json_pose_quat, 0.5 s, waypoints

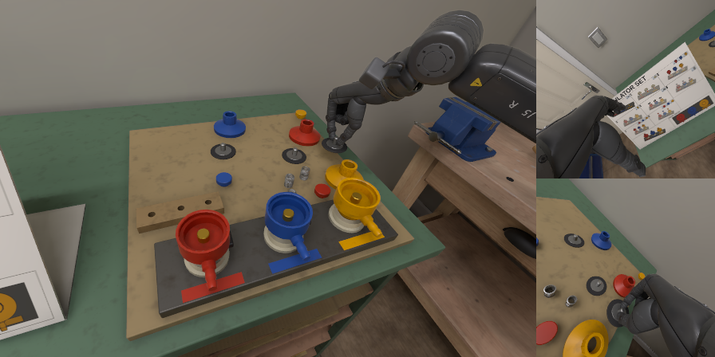R 547 -343 73, 0 0 -100, 98 20 0, 0, tips 15 35 124, 16 56 126, 6 43 68, -10 40 60, -21 40 54. L 329 400 333, 0 0 -100, -100 0 0, 96, tips 15 12 123, 21 -106 124, 4 -106 125, -13 -107 122, -28 -104 102. Base. Head -22 30. Camera 204 -34 345, 66 -32 -68, -36 -93 9
{"right": {"position": [0.547, -0.343, 0.073], "rotation": [0.001, 0.633, 0.774, 0.001], "gripper": 0.000, "thumb": [0.015, 0.035, 0.124], "index": [0.016, 0.056, 0.126], "middle": [0.006, 0.043, 0.068], "ring": [-0.010, 0.040, 0.060], "little": [-0.021, 0.040, 0.054]}, "left": {"position": [0.329, 0.400, 0.333], "rotation": [0.001, 0.707, -0.707, 0.000], "gripper": 0.096, "thumb": [0.015, 0.012, 0.123], "index": [0.021, -0.106, 0.124], "middle": [0.004, -0.106, 0.125], "ring": [-0.013, -0.107, 0.122], "little": [-0.028, -0.104, 0.102]}, "base": [0.000, 0.000, 0.000], "head": [-0.380, 0.516]}

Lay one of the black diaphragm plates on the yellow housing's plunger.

{"right": {"position": [0.447, -0.299, 0.124], "rotation": [0.000, 0.633, 0.774, 0.000], "thumb": [0.016, 0.044, 0.121], "index": [0.017, 0.047, 0.123], "middle": [0.007, 0.044, 0.063], "ring": [-0.010, 0.041, 0.056], "little": [-0.022, 0.042, 0.051]}, "left": {"position": [0.328, 0.400, 0.333]}, "head": [-0.377, 0.516]}
